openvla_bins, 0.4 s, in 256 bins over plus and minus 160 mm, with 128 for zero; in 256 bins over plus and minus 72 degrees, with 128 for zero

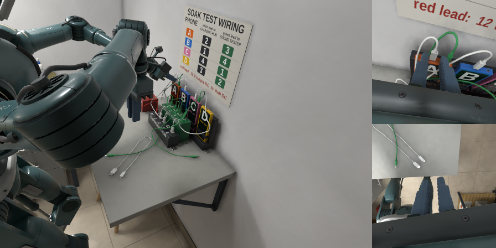R -144 -25 579, -13 82 56, 65 49 -58, 13. L -66 -226 1038, 67 25 70, 51 53 -68, 19. Base. Camera 606, 14 -82 -55

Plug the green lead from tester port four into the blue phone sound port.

156 146 176 114 178 173 92 63 114 82 119 124 143 29 128 128 128
